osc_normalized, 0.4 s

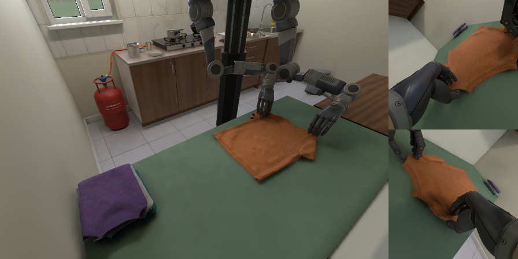R 323 168 824, 17 -4 -98, 96 -20 17, 24, tips 15 28 124, 21 66 125, 4 67 125, -13 67 122, -28 69 109. L 474 351 826, 24 -29 -93, -60 71 -37, 24, tips 15 -27 125, 21 -66 125, 4 -67 125, -13 -67 122, -28 -69 109. Base. Camera 1181 -131 1354, -79 -9 -61, -10 99 -2

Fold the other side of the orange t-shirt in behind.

[0.000, 0.000, 0.000, 0.000, 0.000, 0.000, 0.20, -0.001, -0.046, 0.000, 0.000, 0.043, 0.000, -0.001, 0.046, -0.001, 0.000, 0.042, -0.006, -0.001, 0.042, 0.000, 0.000, 0.000, 0.000, 0.000, 0.000, 0.000, 0.21, -0.002, 0.040, 0.000, 0.000, -0.043, -0.004, 0.000, -0.043, 0.000, 0.000, -0.045, 0.000, -0.001, -0.044, 0.000, 0.000, 0.000, 0.000]
